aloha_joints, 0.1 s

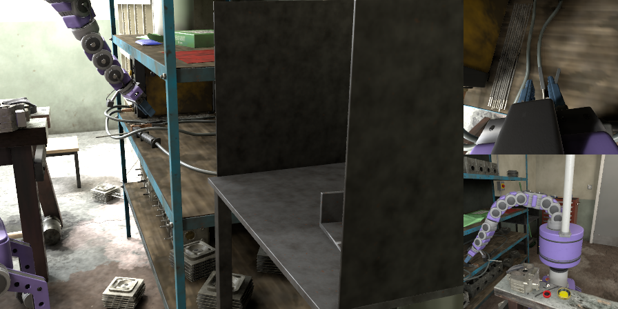R joints -4 27 -12 18 39 -5 -19, 729 179 65, 63 7 -77, 10 -99 -1, 30. Torso joints 38. Base. Camera 41 -1685 470, 47 83 -28, 87 -49 -1
[-0.064, 0.464, -0.202, 0.322, 0.685, -0.087, -0.338, 0.31, 0.038, 0.000, 0.000, 0.000]

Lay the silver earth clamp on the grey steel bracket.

[-0.141, 0.488, -0.118, 0.293, 0.701, -0.077, -0.458, 0.31, 0.038, 0.000, 0.000, 0.000]
